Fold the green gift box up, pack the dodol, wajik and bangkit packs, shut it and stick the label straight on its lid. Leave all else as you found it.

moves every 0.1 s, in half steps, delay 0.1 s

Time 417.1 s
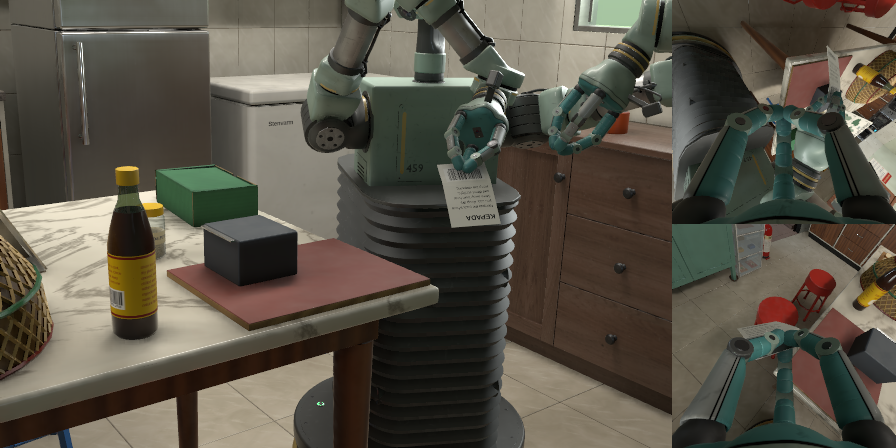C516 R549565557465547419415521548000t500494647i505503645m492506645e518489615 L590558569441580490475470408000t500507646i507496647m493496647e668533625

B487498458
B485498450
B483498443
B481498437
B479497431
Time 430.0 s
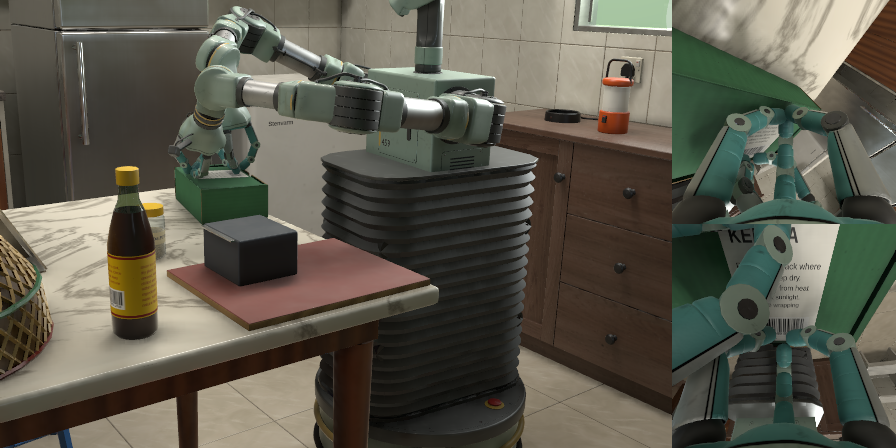C516 R447594684516599507509492599013t500481643i511506642m489506641e443524749 L425594669470580551405470491000t500509645i503496643m490497646e509551616

Rt500492503
Ri506503502
R500502500t500493503i506503502
Rt500492503i506503502
Rt500492503i506503502
Ri505503502 Lm504501498
Rt500492502i505503502
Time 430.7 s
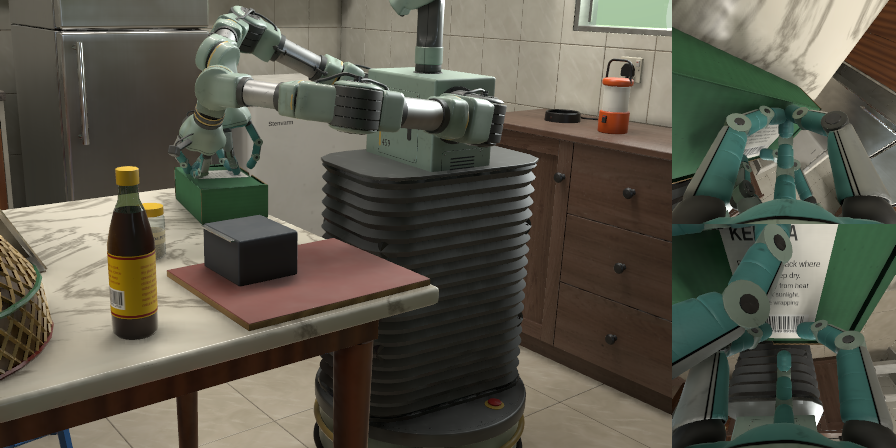C516 R447593684516598507509492599034t500476646i522513646m478513646e443523749 L425594669469580551405470491000t500509645i503496644m490497646e509551616

Rt500492502
Rt500492502
hold
hold
hold
Ri505502502
hold
hold
Rt500494502
hold
hold
hold
Rt500495502
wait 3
Rt500495502
Ri505501501
hold
Rt500496501i504501501
hold
hold
R493508497500496500500t500489501i509504501m494503500 L496506493500496500500t500500499i506500501m501500499
R484508493500492500500t500478500i519509500m487507500 L489506486500492500500t500513502i517493504m490493502
R472508489501488502500t500474499i523511499m486508500 L481506476500486500500t500528502i532484504m475485502
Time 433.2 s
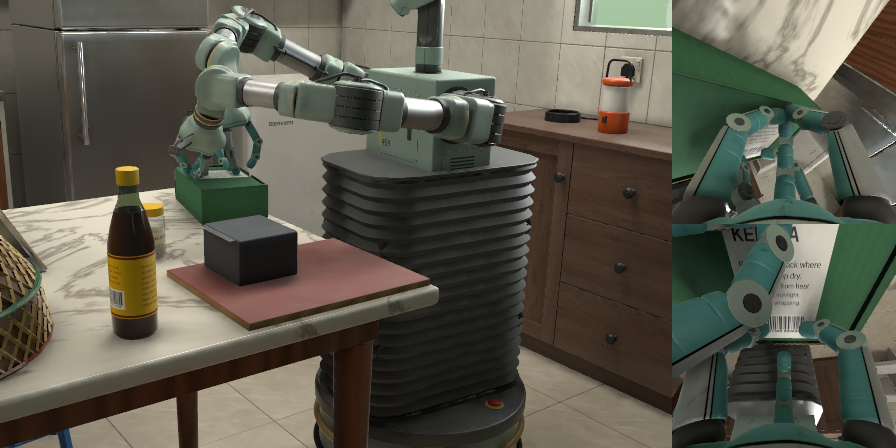C516 R447593683516599506508492599041t500471647i524515646m475514647e443523749 L424594669469580551405470490001t500510645i503496643m490497646e509551616

R466510486503484501500t500476499i523511499 L476506472502484499500t500535501i538481504m469481501
R463510485503482501500t500483499i519508499 L476508468500482500500i540481503m476486499
R462510483502482499500t500492500 L476514463500482500500t500513499i541482503m488492499
R465510484500486500500t500504501i496495501m507496499 L477520465500486500500t500503500i541482502
R470510485500488500500t500519499i479486498m519489495 L479522468501488502500i541483502m500499500
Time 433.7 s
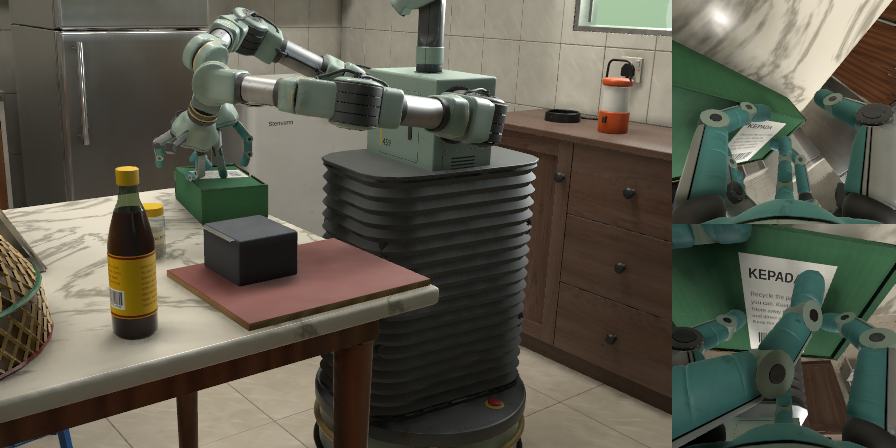C516 R440593681515599509496492600082t500446645i542527645m463521647e444525744 L419591665463580547407470478061t500546646i517483643m460479647e508550617

Rt500530495i467478491m529483488 L486526476t500499500i543484501
Rt500528494i469479489m528484487 Lt500499500i530487498m501500500
Rt500515497i481480493m510494496 Lt500499500i514494498
R502508503503500501500t500507499i489482497m493504505 Lt500499500i503499499m502500499
Rt500503500i495485499m483510509 Lt500499500i495502501
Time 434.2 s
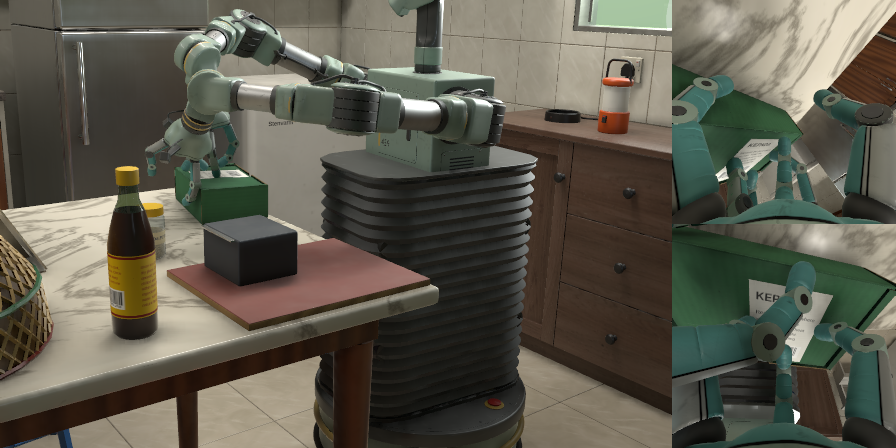C516 R436593678514599508492493599045t500459645i530529645m492505636e444525742 L416595661461580546408470474089t500545647i561470644m461478647e508551617

Rt500500501i498487500m484510507 Li490504501
Rt500499501i501489500m487507504 Lt500499500i486506502m501500500
Rt500498501i503491500m491505502 Li484506501
R503510501t500497501i504492501m493504502 Li484505501
Rt500496501i505493501m495503501 Li486503500
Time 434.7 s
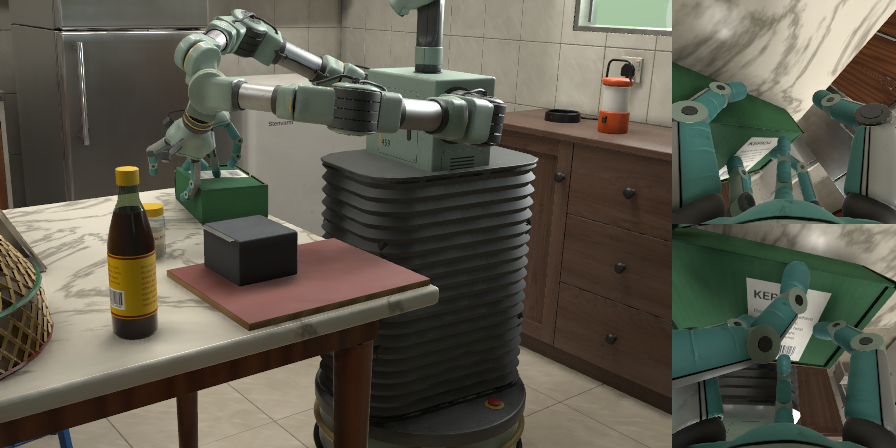C516 R436593679514599508492493599061t500457646i531527645m472516645e444525742 L417595661461580546408469475077t500543647i547477646m463478646e508552617

Li488501500
R505500501503500501500t500504500i495488499m507496498 Li491500500
R509486504501502502500t500514497i483482494m520489492
R520480509496506509500t500524494i473476487m529483486 L502490492
R533476515492514519500m522487488 L505476481t500498500i497502500m501501500
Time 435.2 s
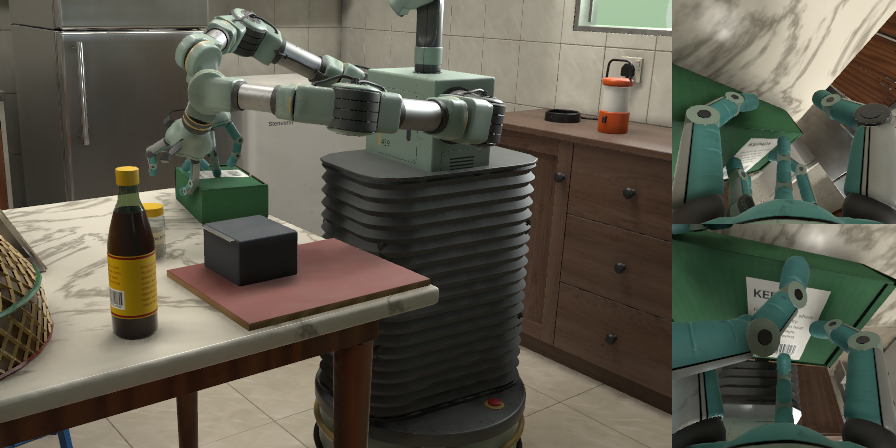C516 R437592679514599508493492600045t500462645i524517644m480512642e444525742 L417595661461580546408470474067t500543647i532479646m463478647e508552617

R541482522488518526500t500512496i488491494m511494495 L509464472t500490500i497504500m509505500
R544486523484520531500t500502500i500499502m500500502 L509462469t500488500m510506500
R543494521482518532500t500496502i505503505m496503505 L513458464t500490500i497503501m509505500
R540500520481514535500t500494502i507504504m494504504 L518448459i497503501
R537508520481508535500t500493505i514509509m484510510 L525436452t500497499i497503499m504502499
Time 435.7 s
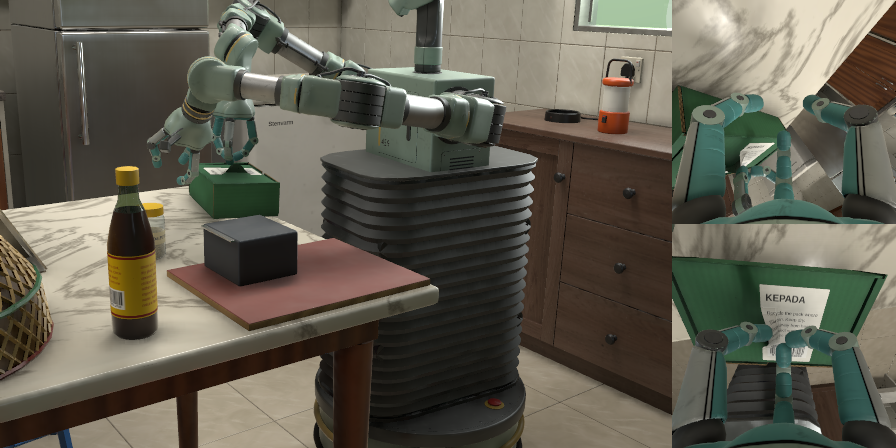C516 R444590683492600497507504600014t500476642i510506639m492504638e445518753 L418587654461580546408470474049t500532647i529483647m472484647e510548615

R535512519484504535500t500499504e515474514 L530430449t500499500i499501500m501501500
R528518516487502529500e514480503 L541432452i499500500
R521520511492500521500t500506499m495503502 L554440458
R511522507493500511500t500505497 L571452467
R507522503t500504497 L582462474
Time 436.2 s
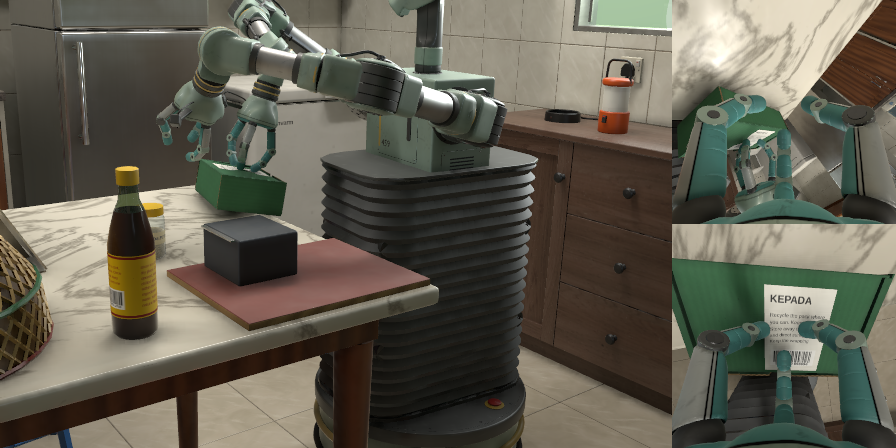C516 R450593686470594487508516598036t500474646i523514647m478513646e449512757 L427573643460580546408469474045t500530646i527484647m474485647e518541610

R497522499 L579474481
R500498500t500503499m498500502 L488504503
R497496499m497499503
Rt500502500m496499503
Rt500500501
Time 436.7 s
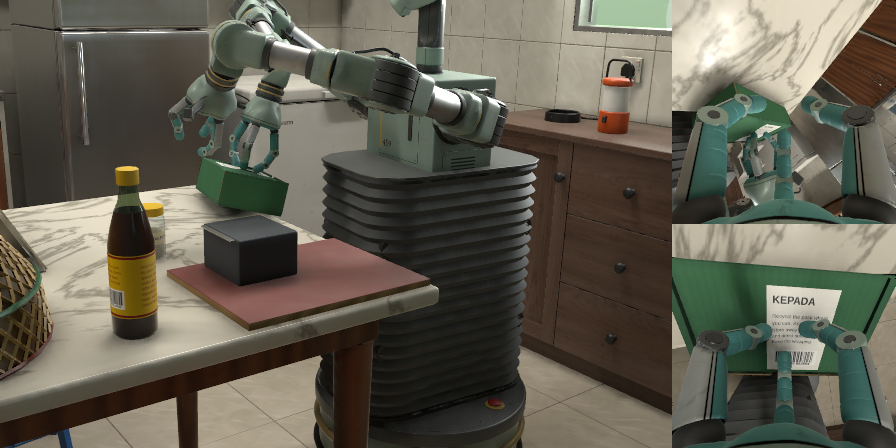C516 R451593686469594485507518598036t500476645i523514647m477513646e449512757 L430572642461580546408470474045t500530647i526484647m474485647e523539607

Rm497501503
hold
Rt500500501
Rt500499501
R493510500m496501502 L522492498
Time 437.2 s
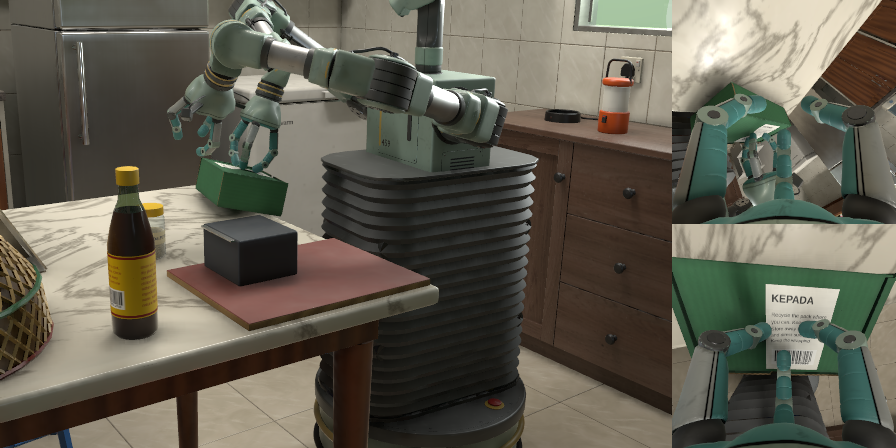C516 R451593686469594485507518598035t500475646i523514647m478513647e449512757 L431571642460580546408469474045t500530647i526484647m474485647e523539607

R486522497501500502500t500499500 L553484491
R485526495502500503500t500499500m495503502 L577476484
L582476481
Rm491508505 L559482486500500500500
Rm485512507 L532488495
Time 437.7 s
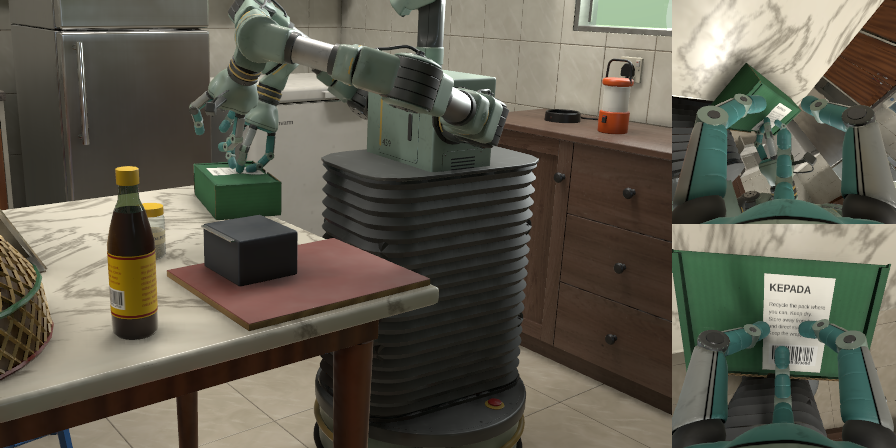C516 R449594685468594486507517598030t500474646i523514647m486506642e448513756 L443568639460580546409469474045t500530647i526484647m474485647e532538601

Rt500499500m483513508
Rm481514508
Rm479516509
Rm477517509
Rm475519509
Rm473520509
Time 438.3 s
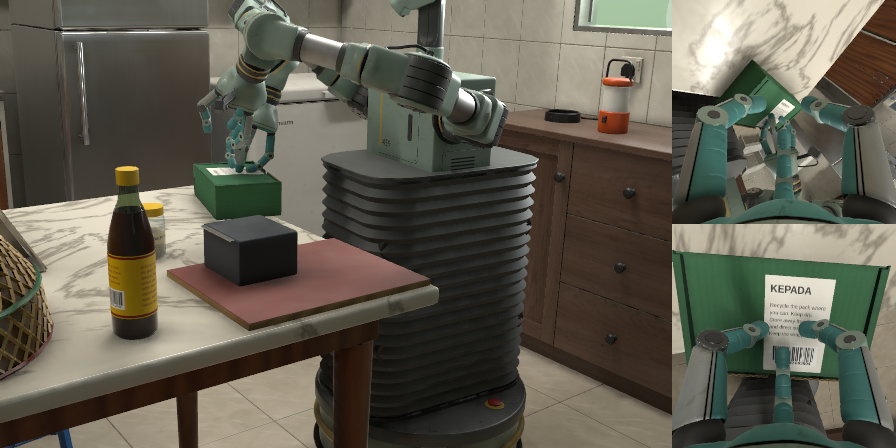C516 R449594685468594485507518598031t500473647i523514647m485507642e448513756 L446567638460580546409469474045t500530647i526484647m474485647e536537599

Rm472521509 L498500501
R497518507m470522508
Rm469523508
Rm468523508
Rm468523507
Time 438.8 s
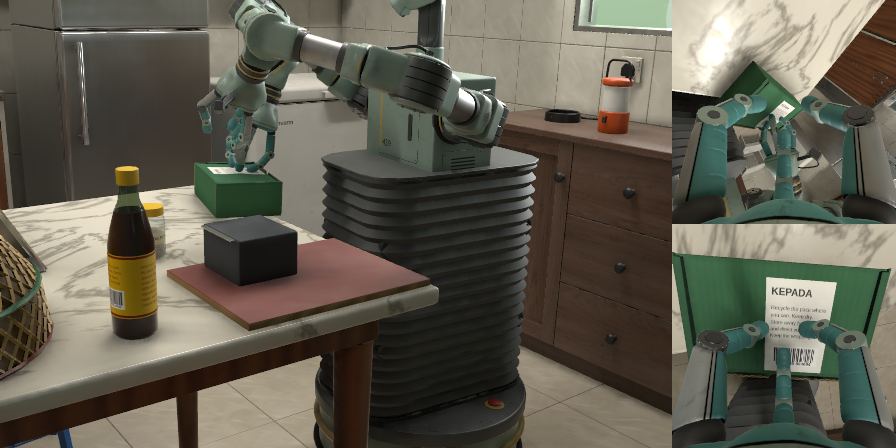C516 R449594685468593485507518598033t500473646i523514647m483510643e448513756 L446567638460580546409469474045t500530647i526484647m474485647e536538599

Rm468523507
Rm467523507
Rm468523506
Rm468523506
R493522504499502505500 L518494499
